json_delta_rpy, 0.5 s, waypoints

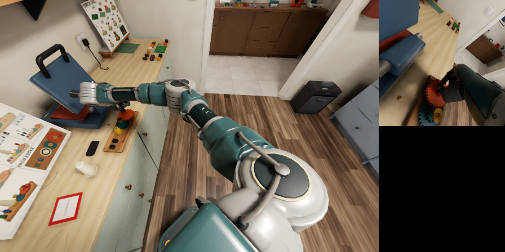R 707 -107 64, 1 1 -100, 65 -76 0, 0, tips 22 51 117, 17 54 122, 6 44 67, -10 40 60, -21 39 54. Base. Camera 117 -50 573, 45 -40 -80, -66 -75 1

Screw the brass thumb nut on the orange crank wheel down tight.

{"arm": {"position": {"x": -7.7, "y": -2.9, "z": 1.2}, "rotation": {"roll": -0.3, "pitch": 0.4, "yaw": -7.1}, "thumb": {"thumb_x": -2.5, "thumb_y": 15.1, "thumb_z": -7.3}, "index": {"index_x": 5.0, "index_y": -27.4, "index_z": -15.2}, "middle": {"middle_x": 0.1, "middle_y": 1.1, "middle_z": -4.3}, "ring": {"ring_x": 0.0, "ring_y": 1.7, "ring_z": -3.0}, "little": {"little_x": -0.2, "little_y": 1.4, "little_z": -3.1}}, "base": {"forward": -0.2, "left": -0.3, "turn_left": -0.1}}
